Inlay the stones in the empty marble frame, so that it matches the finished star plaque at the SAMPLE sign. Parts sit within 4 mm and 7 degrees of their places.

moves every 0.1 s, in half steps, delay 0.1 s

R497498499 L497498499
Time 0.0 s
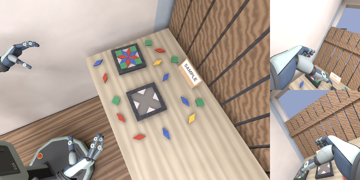C569 R459640264497509600598479505081t513490603i518589604m503590605r489590602e443658150 L395644345599509487485526404080t513510603i518411604m503411605r489410602e280667341

R497494499 L497494499
R499484498e500486500 L497484499e500484500
R499470498e500472500 L499470496e500468500
R497456497e500460500 L499456496e503458501
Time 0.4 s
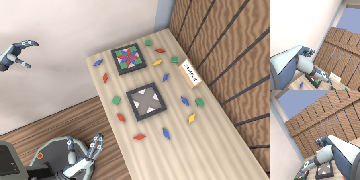C569 R459638264497509600598479505081t513490603i518589604m503590605r489590602e443657150 L395642346599509487485526404080t513510603i518411604m503411605r489410602e280666341

R497450497e501454502 L499450498e505454502
R497450499e501452502 L497450499e503454501
R497452499e501452502 L497450499e500452500
R499452498e500454500 L497452499e500454500
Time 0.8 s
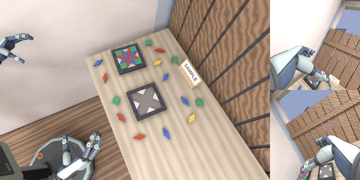C569 R459627264497509600598479505081t513490603i518589604m503590605r489590602e443647151 L395632345599509487485526404080t513510603i518411604m503411605r489410602e281657341

R499456498e500456500 L499456498e500456500
R497456499e500456500 L499456498e500456500
R497458499e500460500 L499458498e500458500
R497462499e500464500 L497462497e500464500
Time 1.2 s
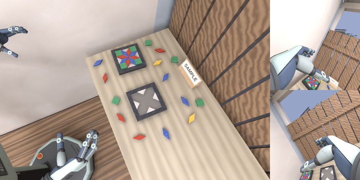C569 R459618264497509600598479505081t513490603i518589604m503590605r489590602e443638151 L395622345599509487485526404080t513510603i518411604m503411605r489410602e281647341

R497466499e500466500 L497466497e500468500
R497466497e500466500 L497466499e501466502
R499468496e502468499 L499468498e500466500
R499478498e501476497 L499478498e497474499
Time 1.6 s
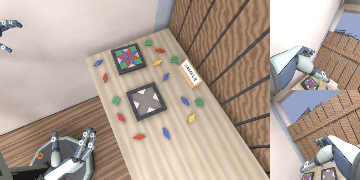C569 R459611264497509600598479505081t513490603i518589604m503590605r489590602e443630151 L395615346599509487485525404080t513510603i518411604m503411605r489410602e281640341

hold
hold
L497500499
hold
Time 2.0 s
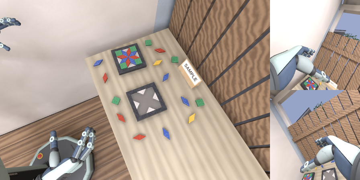C569 R459609264497509600598479505081t513490603i518589604m503590605r489590602e443627150 L395613345599509487485526404080t513510603i518411604m503411605r489410602e280637341

hold
B502499500
B507497499
B515493497
B525488495
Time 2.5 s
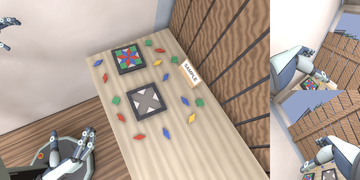C569 R460609264497509600598478505081t513490603i518589604m503590605r489590602e444627151 L396613346599509487485526405080t513510603i518411604m503411605r489410602e281637341

B534484494
B542480493
B547477492
B552475491
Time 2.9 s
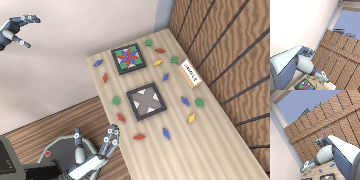C569 R478609266499509600598479503081t513490603i518589604m503590605r489590602e457627153 L415613349598509485483526405080t513510603i518411604m503411605r489410602e298636346

B556474490
B559472490
B561471489
B561471489
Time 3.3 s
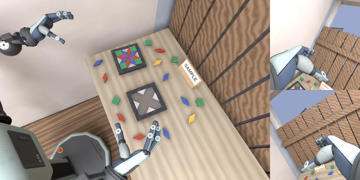C569 R504609269502509600598479500081t513490603i518589604m503590605r489590602e480627156 L444613353598509482481526405080t513510603i518411604m503411605r489410602e326637353

B559472489
B557473490
B553475491
B547477492
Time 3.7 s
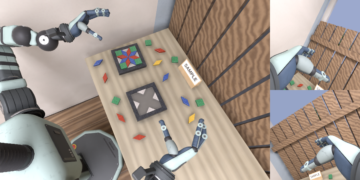C569 R533609270505509599598479497081t513490603i518589604m503590605r489590602e504627158 L475613356597510479478526406080t513510603i518411604m503411605r489410602e357637360

B541480493
B533484494
B524489496
B516493497
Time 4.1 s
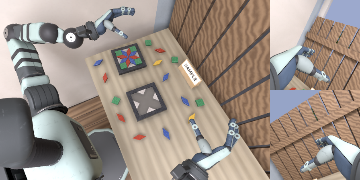C569 R552610271507509599598479495081t513490603i518589604m503590605r489590602e522627159 L496614358597510477476525406080t513510603i518411604m503411605r489410602e378637364

B508497499
hold
R494498500
hold
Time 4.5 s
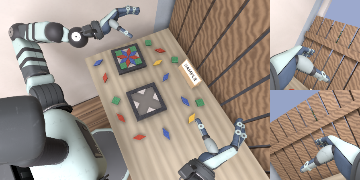C569 R554609271507509599598479495081t513490603i518589604m503590605r489590602e526627159 L498613358597509477475526407080t513510603i518411604m503411605r489410602e384637365

hold
hold
hold
Ri499500500m500490501r500495501
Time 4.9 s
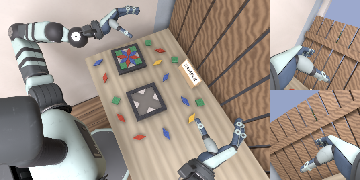C569 R554609271507509599598479495081t513490603i518589604m503590605r489590602e526627160 L499613359597509477475526407080t513510603i518411604m503411605r489410602e384637365

Ri497500500m500463490r500472498
Ri496500500m501450470r501448478
Ri496500500m502462462r502453460
Rm502482470r501474458
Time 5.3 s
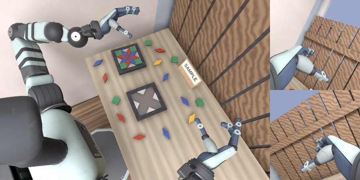C569 R554609271507509599598479495065t513490603i515589604m504545587r491548592e526627160 L498613358597509477475526407080t513510603i518411604m503411605r489410602e384637365

Rm501496486r501493476
Rm500498494
Rm500500496r500500496
hold
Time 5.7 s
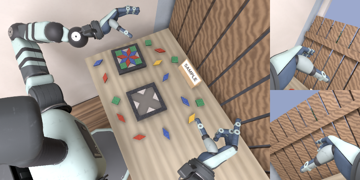C569 R554609271507509599598479495060t513489603i513588604m505536565r492533559e526627160 L498613359597509477475526406080t513510603i518411604m503411605r489410602e384637365

Rr500500497 Li499500500m500510501r500506501
Li497500500m500536490r500528499
Li496500500m501550470r501552479
Li496500500m502538462r502548457
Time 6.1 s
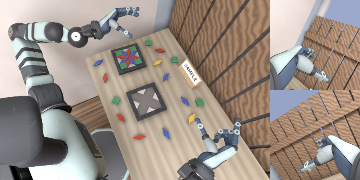C569 R554609271507509599598479495060t513489603i513588604m505537563r492534556e526627160 L498613359597509477475526406075t513510603i516411604m503435602r490428603e384637365

Lm502518470r500528459
Lm501504486r501506474
Lm500502494r501499491
Lm500500496r501499496
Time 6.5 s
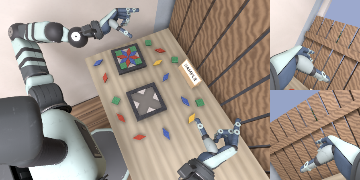C569 R554609271507509599598479495060t513489603i513588604m505537563r492533555e526627160 L498613359597509477475526406060t513510603i513412604m505463566r491467559e384637365

R498502501t500503501i500497501 L498502501t500497501i500503501m500500497r500500498
R502512506498500501500t500506501i500493501 L500512506499498503500t500494501i500507501
R509530514492498501500t500509501i500490501 L505530519498496507500t500491501i500510501
R520552525487496501500t500511501i500491500 L511550534498492511500t500489501i500509500
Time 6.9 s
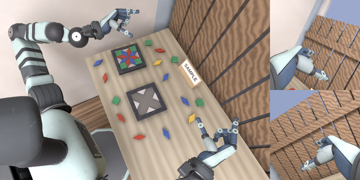C569 R554611272507510599598479495053t513494604i513582606m505537563r492533555e526627160 L499615360597511478476525406053t513506604i513418606m505463563r492466556e384637365

R527570532484496502500t500505500 L514566544495490515500t500495500
R531580537482496505500t500504500i500501499 L517578551494488519500t500496500i500499499
R532584539482496505500t500501500i500501500 L516582554494488519500t500499500i500499500
R532584539482494503500t500505500i500495500m500500499r500500499 L516582554496488519500t500495500i500505500m500500499r500500499
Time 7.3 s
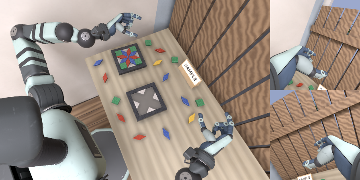C569 R560627279504522597598481500043t513501605i513576605m505537563r492533555e529628163 L502630370596522484480519404042t513499605i513424605m505463563r491466556e384639366

R530586540482494503500t500502500i500499500r500501500 L516580554496488519500t500498500i500501500m500501500
R529584538482496503500t500503500i500497500 L518580553496488519500t500497500i500503500m500500499
R532584539482496503500t500499500i500502500r500500501 L518580553494488519500t500501500i500498500m500500501
R532582539482496503500 L518580553494488519500r500500501
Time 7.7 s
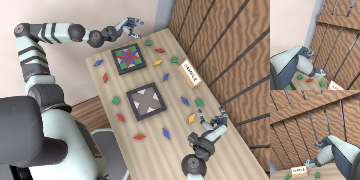C569 R567645288500535594598484506038t513504605i513574606m505537562r492534555e535627170 L506648382594534492486514402038t513496605i513426606m505464562r491466555e387639367

R532586539482494503500t500499500 L518582553494488519500
R532584539482494503500 L518580553496488519500
R530584540482496503500e530508563 L518580553496488519500
R530584540480496503500e529514566 L518580553494488519500m500500499
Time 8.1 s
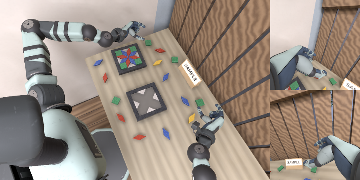C569 R574664296495547588598487513040t513503605i513575606m505537562r492534556e541627182 L510666393588547498493509401040t513497605i513425606m505463563r491466556e395636370

R532584539481496505500e526514569 L518582553494488519500
R533584541482496503500e523510577 L518580553496488517500
R533586541482496503500e520514580 L518582553494488519500
R530584540482496503500e517524579 L518582553494486519500
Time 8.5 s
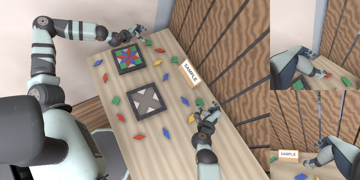C569 R581682305491559580598492517040t513503605i513575606m505537562r492534556e547629196 L514684405581558503501505400040t513497605i513425606m505463562r491466556e407634372

R530584540482496503500 L520582552494486519500e581516504
R532584539482494503500 L520582552496488519500
R532588539482494503500 L517582551496488519500
R529590536482496503500 L516586547496488519500
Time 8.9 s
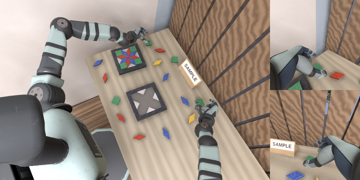C569 R588701314486569571597497522040t513503605i513575606m505537562r492534556e550635212 L518702417572569508509502400040t513497605i513425606m505463562r491466556e423637373

R522586530486498503500 L513584540497490514500
R516570520490498502500 L510568526497494510500
R508546510 L503544514
L499518503501498502500
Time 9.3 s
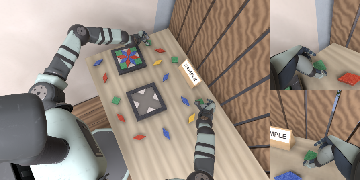C569 R593718320483575564597501525040t513503605i513575606m505537562r492534556e549644227 L521719425565576510515500401040t513497605i513425606m505463562r491466556e437645371

R497502497
hold
hold
hold
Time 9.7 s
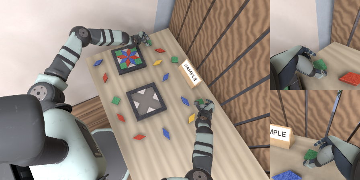C569 R592720320483575564597501524040t513503605i513575606m505537562r492534556e548646229 L521720426564576510516501401040t513497605i513425606m505463562r491466556e439646371

hold
hold
hold
R498496494 L496496495
R498496494
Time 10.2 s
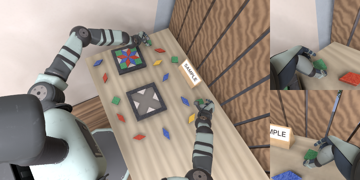C569 R592720320483575564597501524040t513503605i513575606m505537562r492534556e548646229 L521720426564576510516500401040t513497605i513425606m505463562r491466556e439646371

L499496496
hold
hold
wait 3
R503512501t500502500i500498500 L500510500500502500500t500498500i500502500
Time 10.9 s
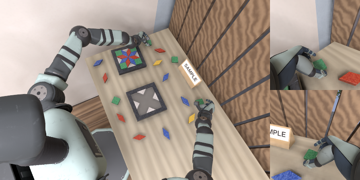C569 R592720320483575564597501524040t513503605i513575606m505537562r492534556e549646228 L521720425564576510516500401040t513497605i513425606m505463562r491466556e439646371

R505526502497500499500t500506500i500494500 L503522503500504500500t500494500i500506500
R503530503t500509500i500491500 L503526503t500491500i500509500
R501522502t500510500i500489500 L501520502t500490500i500511500
R499512498t500509500i500491500 L497510497t500491500i500509500
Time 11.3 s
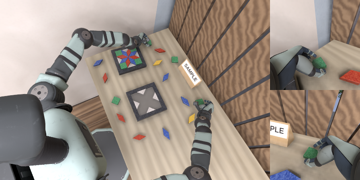C569 R593725321484576563597501525030t513510605i513568606m505537562r492534556e548649231 L521724426564576509514500401030t513491605i513432606m505463562r491466556e441649370

Rt500504500i500496500 Lt500492500i500504500
Rt500498500 Lt500503500
Rt500502499i500494499r500500499 Lt500499499i500506499r500500499
Rt500507499i501490498m500500497r500500497 L499498498t500495499i501511498m500500498r500500498
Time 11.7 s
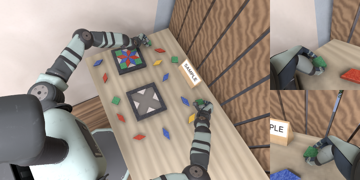C569 R593726321484576563597500524025t513513605i513563606m505537562r492534556e548651232 L521725426564576509514500401024t513487605i513436606m505463562r491466556e441650370

Rt500510498i501488497 Lt501489498i501512497m500500497r500500497
Li501510498
R497498497t500512498i501488498m500500497r500500498 Lt501487498i501511498m500500497r500500498
Ri501489498r500500498 Lr500500498
Rm500500497r500500498 Lm500500497r500500498
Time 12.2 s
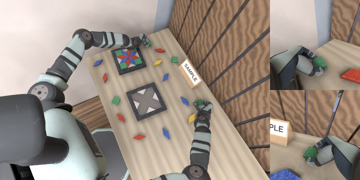C569 R593726321484576563597501524023t513513604i513560605m505537559r492534553e548651232 L521725426564576509514500401022t513486604i513439605m505463559r491466553e441650370

Rm500500497r500500498 Lr500500498
hold
R497496497m500500498r500500498 Lm500500498r500500498
R490480497500498500500
R480462497
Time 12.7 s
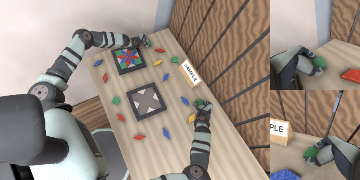C569 R593726321484576563597501524023t512514604i512561605m505537554r492534550e548650231 L521725426564576509514500401022t513486604i513439605m505463556r492466550e441650370

R453442494502498499500m500501499r500501498 Lm500499498r500499498
R422434493502496499500
R402450490500494500500e504456466
R389474491498492501500e502476478
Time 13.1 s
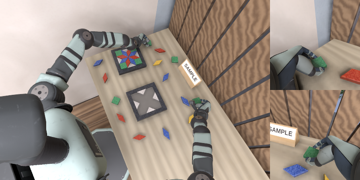C569 R584716320483576563597500526023t512514604i512561605m505538553r492535548e549641226 L521725426564576509514500401023t513486604i513439605m505463553r491466548e441650370

R385492490501492502500t502512499r500501499 Lr500499499
R386498492501492502500
R388500491500494500500
R384500493500494500500
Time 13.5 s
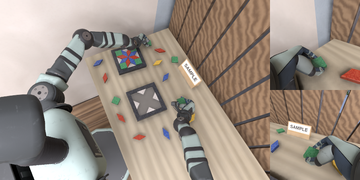C569 R561712318479576562595501531023t513514605i512561605m505538553r492536547e549636222 L521725426564576509514500401023t513486604i513439605m505462553r491465547e441650370

R388508491501494502500
R397516492501492502500
R422522491
R450522493
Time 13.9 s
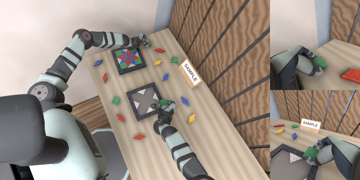C569 R538714317476576561594501535023t513514605i512561605m505538553r492536546e548636226 L521725426564576509514500401023t513486604i513439605m505462553r491464547e441650370

R477516496500498500500
hold
hold
R499498496t500512498
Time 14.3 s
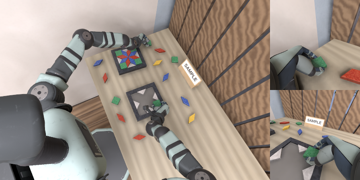C569 R531717316475576560593501537023t513514605i512561605m505538553r492536546e548639229 L521725426564576509514500401023t513486604i513439605m505462553r491464547e441650370

hold
hold
hold
hold
hold
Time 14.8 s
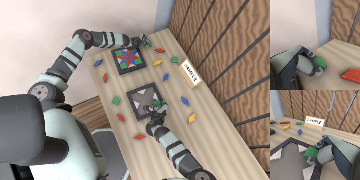C569 R531717316475576560593501537023t513514605i512561605m505538553r492536546e548639229 L521725426564576509514500401023t513486604i513439605m505462553r491464547e441650370

R501500497
R504504499499500498500
R501510497
R499512498e502518499
R499510496e501514497
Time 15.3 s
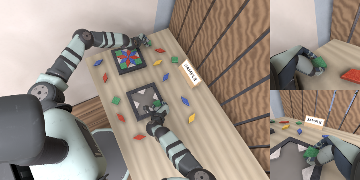C569 R531719316476576560593500537023t513514605i512561605m505538553r492536546e548639230 L521725426564576509514500401023t513486604i513439605m505462553r491464547e441650370

R500506496
R501500497
R503498497
hold
